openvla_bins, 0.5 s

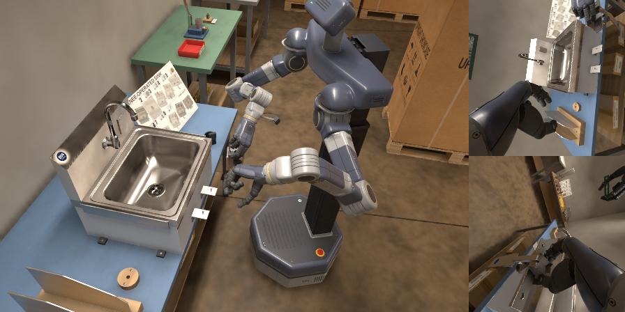R 1 -14 1384, -54 62 57, -2 67 -74, 28, tips 15 24 124, 23 67 126, 7 67 126, -10 43 55, -22 41 51. L 2 113 975, -51 78 35, 61 62 -49, 37, tips 15 -21 124, 24 -73 125, 6 -73 125, -10 -41 66, -22 -39 60. Base. Camera 1927, 2 -72 -69

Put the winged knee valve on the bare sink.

128 128 128 128 128 128 35 128 128 128 128 128 128 128 128 128 128 128 128 128 128 128 128 128 128 128 128 128 99 128 128 128 128 128 128 128 128 128 128 128 128 128 128 128 146 190 105
